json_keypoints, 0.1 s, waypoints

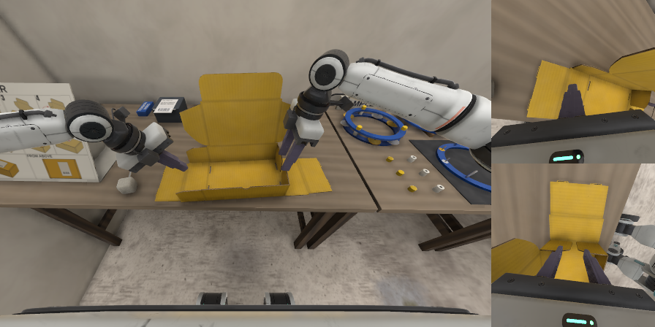R 492 -121 866, 2 15 -99, -100 1 -2, 53. L 489 205 833, 32 -33 -89, 44 -78 45, 0. Base. Head 0 49. Camera 146 0 1240, 66 0 -75, 0 -100 0
{"right": {"points": [489.8, -138.7, 984.3, 528.2, -121.1, 866.3, 455.2, -120.7, 865.1]}, "left": {"points": [450.7, 244.4, 939.4, 493.7, 197.2, 837.2, 484.9, 212.8, 828.3]}, "base": [0.0, 0.0, 0.000], "head": [0.000, 0.854]}

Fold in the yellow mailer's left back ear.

{"right": {"points": [488.0, -138.5, 969.3, 525.2, -122.3, 850.4, 450.4, -122.0, 850.5]}, "left": {"points": [462.3, 265.0, 932.5, 515.8, 216.8, 836.0, 505.9, 230.7, 825.6]}, "base": [-0.3, 0.0, 0.000], "head": [0.004, 0.853]}
